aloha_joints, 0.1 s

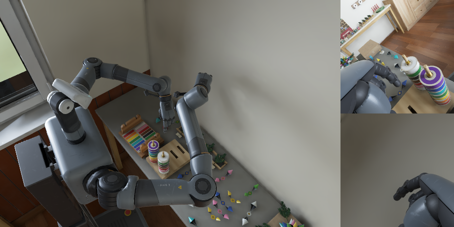R joints 77 49 -62 109 50 -45 46, 630 78 517, 33 30 -90, 65 62 44, 48, tips 17 2 124, 27 90 125, 6 44 75, -13 40 66. L joints 45 67 -51 112 108 -68 -54, 471 153 250, -8 3 -100, 16 99 1, 48, tips 17 -2 124, 28 -90 125, 6 -44 75, -13 -40 66. Torso joints 794. Camera 68 -662 1479, 29 55 -78, 88 -48 -1
[0.787, 1.174, -0.898, 1.948, 1.885, -1.190, -0.949, 0.50, 0.017, -0.002, 0.124, 0.028, -0.090, 0.125, 0.006, -0.044, 0.075, -0.013, -0.040, 0.066, 1.343, 0.861, -1.090, 1.895, 0.865, -0.779, 0.802, 0.50, 0.017, 0.002, 0.124, 0.027, 0.090, 0.125, 0.006, 0.044, 0.075, -0.013, 0.040, 0.066, 0.794]

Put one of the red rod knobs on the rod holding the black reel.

[0.788, 1.173, -0.899, 1.947, 1.884, -1.190, -0.948, 0.54, 0.017, 0.001, 0.124, 0.028, -0.095, 0.125, 0.006, -0.046, 0.087, -0.013, -0.040, 0.073, 1.343, 0.861, -1.090, 1.895, 0.865, -0.778, 0.802, 0.50, 0.017, 0.002, 0.124, 0.028, 0.091, 0.125, 0.006, 0.044, 0.075, -0.013, 0.040, 0.067, 0.794]
